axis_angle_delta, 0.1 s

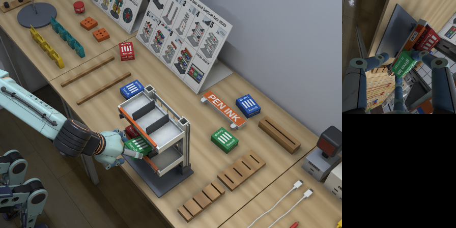R 359 -588 1023, 56 0 -83, 83 -1 56, 55, tips 0 -32 147, 32 18 147, -32 18 147. Base. Camera 44 -1197 2062, 39 48 -79, 77 -64 -1

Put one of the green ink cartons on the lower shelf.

position: 2.6 0.1 -0.7; rotation: -0.03 0.03 -1.00 0.9; gripper: 4.0; thumb: 0.0 0.0 0.0; index: -4.5 -0.5 -2.1; middle: 4.5 -0.4 -2.1
